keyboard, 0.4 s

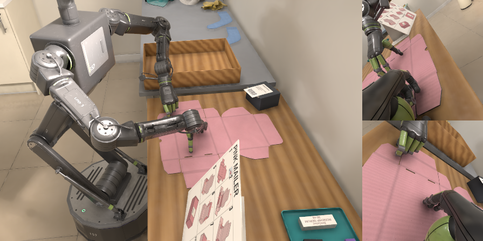R 25 844 923, 1 100 2, 20 -3 98, 96, tips 15 -13 123, 21 106 124, 5 105 124, -13 107 122, -28 104 102. L -93 859 1117, 2 99 -13, -23 13 96, 29, tips 16 -17 107, 16 -77 108, 6 -44 74, -10 -40 66, -21 -39 60. Base. Camera 1639, -2 62 78, 100 3 0

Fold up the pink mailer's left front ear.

R> a1 f5 L> d3 r2 s14 k1 q3
